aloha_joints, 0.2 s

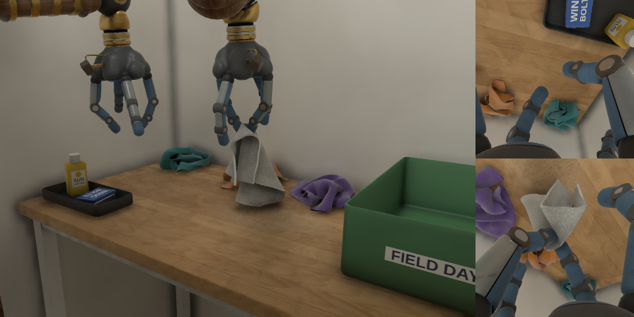R joints 3 5 -28 94 0 -93 -64, 565 -49 194, 10 0 -99, 1 100 0, 4, tips 0 -11 179, 85 0 180, -2 13 181, -84 0 180. L joints -56 -14 44 108 9 -92 -21, 488 230 185, 8 0 -100, -82 57 -7, 37, tips 0 28 179, 144 0 160, 0 -28 179, -144 0 159. Torso joints 722. Base. Camera -181 -481 339, 83 50 -25, 52 -86 0
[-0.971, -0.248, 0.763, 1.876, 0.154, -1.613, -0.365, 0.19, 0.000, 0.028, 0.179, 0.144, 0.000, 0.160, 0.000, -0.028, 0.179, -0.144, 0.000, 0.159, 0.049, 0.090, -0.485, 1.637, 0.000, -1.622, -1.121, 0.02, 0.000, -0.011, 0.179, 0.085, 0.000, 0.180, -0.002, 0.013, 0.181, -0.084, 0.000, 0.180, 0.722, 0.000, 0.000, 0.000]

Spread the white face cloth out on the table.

[-0.972, -0.247, 0.764, 1.875, 0.154, -1.613, -0.366, 0.19, 0.000, 0.029, 0.179, 0.146, 0.000, 0.157, 0.000, -0.028, 0.179, -0.146, 0.000, 0.157, 0.051, 0.062, -0.484, 1.627, -0.005, -1.597, -1.132, 0.00, 0.000, -0.008, 0.178, 0.085, 0.000, 0.180, 0.000, 0.009, 0.179, -0.084, 0.000, 0.180, 0.722, 0.000, 0.000, 0.000]
